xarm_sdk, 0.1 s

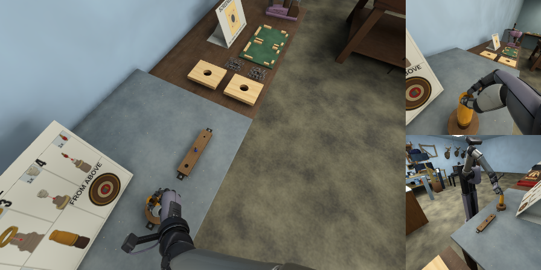R 544 -202 156, 64 11 -76, 18 -98 1, 3, tips 15 28 105, 14 50 105, 5 37 62, -8 34 56. Base. Camera 401 -162 689, 21 -45 -87, -88 -48 4
arm.set_servo_cartesian([544.4, -202.2, 156.1, 179.4, -40.5, 10.8])
arm.set_gripper_position(32)
arm.move_thumb(15.4, 27.6, 104.9)
arm.move_index(13.9, 49.8, 104.8)
arm.move_middle(5.5, 36.6, 62.0)
arm.move_ring(-8.4, 33.7, 55.7)
base.move(0.0, 0.0, 0.0)

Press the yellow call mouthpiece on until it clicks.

arm.set_servo_cartesian([545.7, -201.6, 144.9, 179.7, -39.8, 10.7])
arm.set_gripper_position(30)
arm.move_thumb(10.4, 28.6, 103.9)
arm.move_index(13.2, 50.8, 105.1)
arm.move_middle(5.7, 36.5, 62.1)
arm.move_ring(-8.3, 33.5, 56.1)
